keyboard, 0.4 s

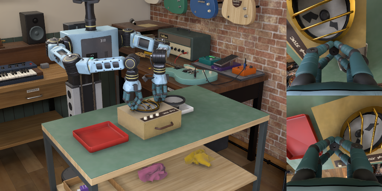R -60 647 1564, 0 100 0, 92 0 39, 0, tips 19 -6 132, 19 8 132, -19 8 132, -19 -7 132. L 74 647 1662, 0 100 0, -31 0 95, 0, tips 19 6 132, 19 -8 132, -19 -8 132, -19 8 132. Base. Camera 770, 0 36 93, 100 1 0

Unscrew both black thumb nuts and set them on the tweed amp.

R> q47 thumb -1 15 -8 index 0 -21 -10 middle 0 -20 -11 ring 0 21 -11 L> q47 thumb 0 -13 -7 index 0 20 -11 middle 0 19 -11 ring 0 -19 -11
